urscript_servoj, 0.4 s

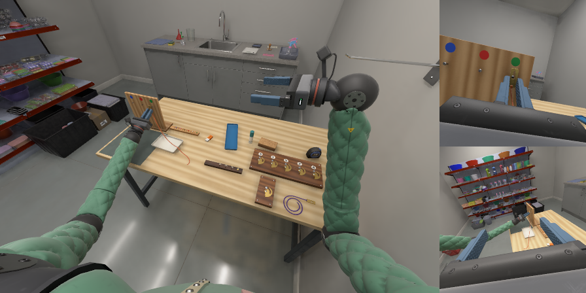R joints 32 15 -9 136 -106 78 -8, 601 -33 538, 30 94 -16, 95 -30 1, 110. L joints 20 32 -2 71 -16 26 -130, 952 588 180, 92 -18 34, -19 -98 -1, 15. Torso joints 772. Camera 143 16 753, 70 11 -71, 16 -99 0
servoj([0.5648, 0.2598, -0.1625, 2.3760, -1.8458, 1.3668, -0.1356]) # right
rq_move(0) # right
servoj([0.3473, 0.5606, -0.0265, 1.2406, -0.2771, 0.4548, -2.2734]) # left
rq_move(221) # left
set_torso([0.772])

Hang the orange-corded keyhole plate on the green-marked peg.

servoj([0.3644, 0.5708, -0.0536, 1.2271, -0.2855, 0.4322, -2.2550]) # left
rq_move(255) # left
